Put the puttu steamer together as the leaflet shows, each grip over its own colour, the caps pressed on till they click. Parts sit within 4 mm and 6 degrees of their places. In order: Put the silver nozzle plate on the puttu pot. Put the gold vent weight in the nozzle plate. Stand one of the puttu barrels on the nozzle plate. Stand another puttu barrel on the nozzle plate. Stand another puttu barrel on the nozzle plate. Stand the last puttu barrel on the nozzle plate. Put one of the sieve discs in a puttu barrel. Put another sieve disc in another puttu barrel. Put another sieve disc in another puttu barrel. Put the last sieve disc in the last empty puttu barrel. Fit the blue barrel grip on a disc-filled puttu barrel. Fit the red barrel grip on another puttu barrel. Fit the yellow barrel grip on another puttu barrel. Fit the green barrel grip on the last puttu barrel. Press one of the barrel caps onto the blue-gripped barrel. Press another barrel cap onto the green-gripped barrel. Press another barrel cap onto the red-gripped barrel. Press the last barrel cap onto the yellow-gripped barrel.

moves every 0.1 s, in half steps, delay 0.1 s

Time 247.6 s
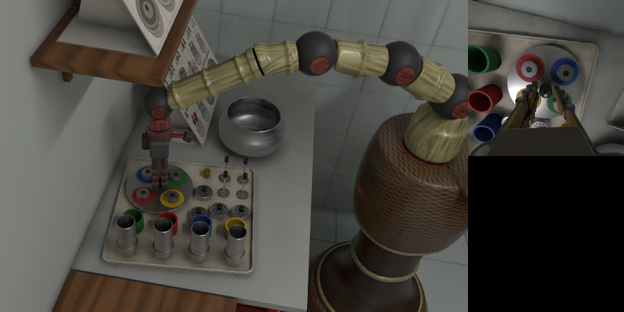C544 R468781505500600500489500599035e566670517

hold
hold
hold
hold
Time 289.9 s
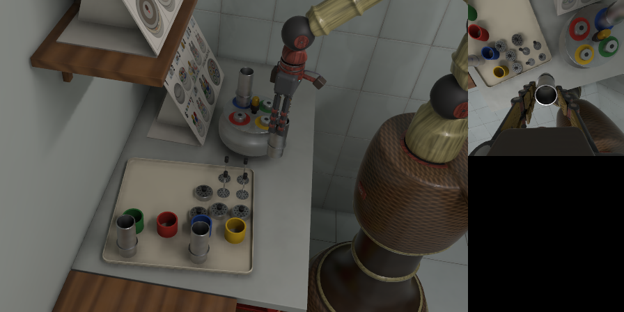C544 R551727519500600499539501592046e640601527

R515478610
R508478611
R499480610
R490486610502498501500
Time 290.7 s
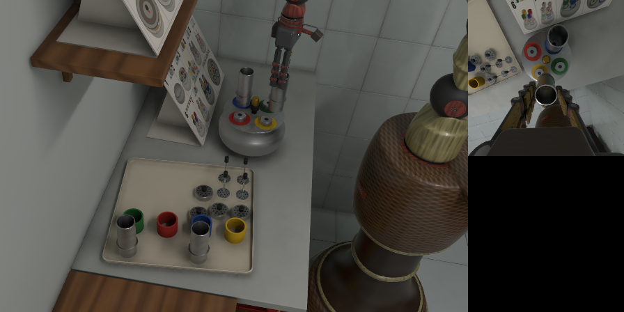C544 R552721564499600499539501592046e640601538

R491512557
R494520538
R499522518
R500520504
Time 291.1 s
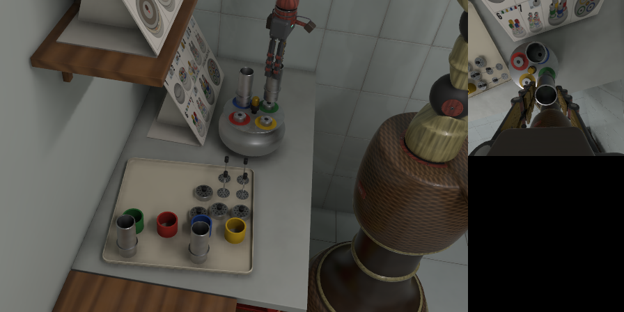C544 R549725578500600500539500592046e635603544

R501510498
hold
hold
hold
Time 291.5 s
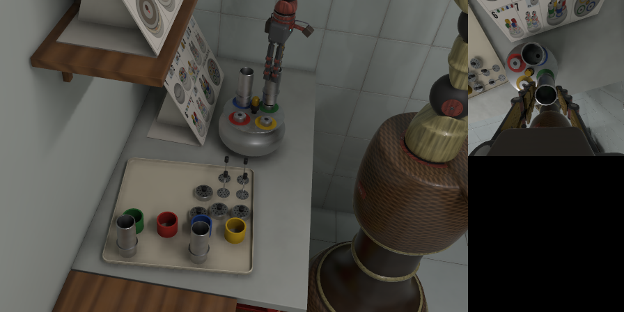C544 R549728579500600500538500592046e634604544

hold
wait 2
R503498495
R501498494
hold
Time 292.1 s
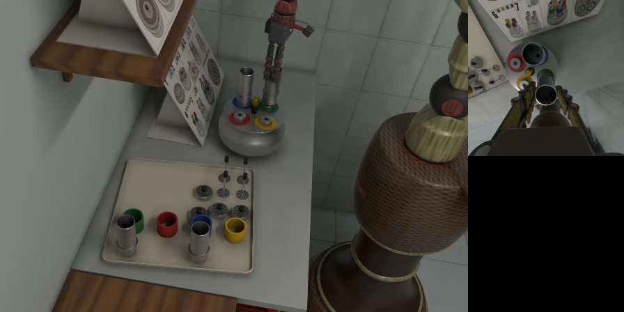C544 R549728578500600500538500592046e633604544

hold
hold
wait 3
R503500499501500498500
R503504499
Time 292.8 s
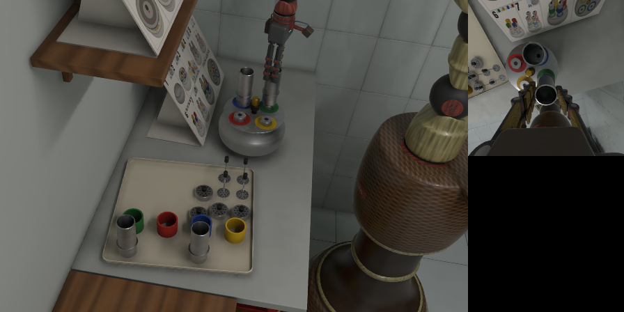C544 R549728578500600500538500592046e633604544

R501506498
R501508498
R503512499
R504516498
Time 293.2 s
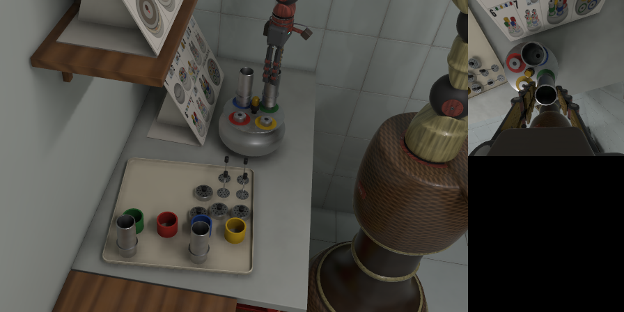C544 R549731578500600500538499592046e632605545

R504514498
R503508499
R503502499500500500500
hold
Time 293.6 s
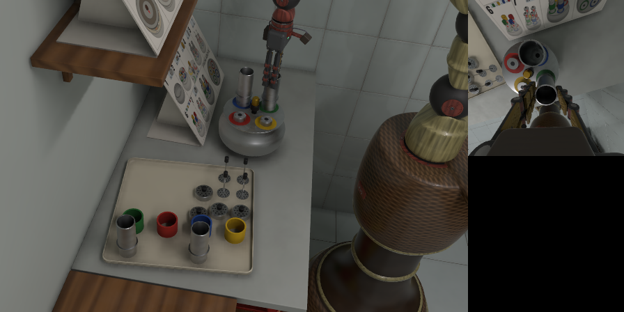C544 R549734578501600500538499592046e630606545

hold
R504496498500500500511
hold
hold
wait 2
